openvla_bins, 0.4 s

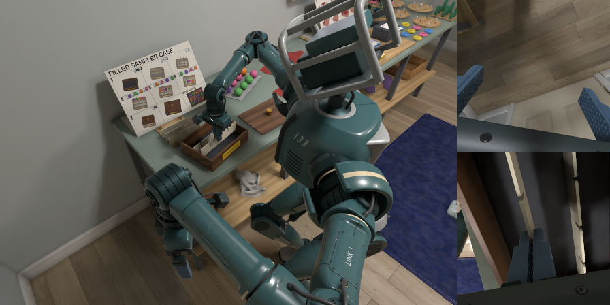R -43 -62 1150, 4 71 71, -77 -43 48, 2. L -90 201 615, 4 70 71, 6 71 -70, 110. Base. Camera 842, -4 -70 -71

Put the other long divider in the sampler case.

129 144 144 128 128 128 0 128 128 128 128 128 128 255 128 128 128
